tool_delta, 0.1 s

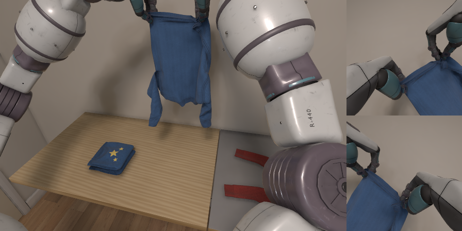R 89 99 727, -1 85 52, 1 -52 85, 0, tips 19 54 151, 30 68 154, 5 68 155. L -84 103 774, 28 83 49, -41 56 -72, 0, tips 20 -52 151, 28 -69 154, 5 -66 152. Camera 752, -2 56 83, 100 4 0

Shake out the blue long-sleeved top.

R499507493499499500501t508530485i499477489m502487493 L499490491501500500500t506469485i501524489m501508496
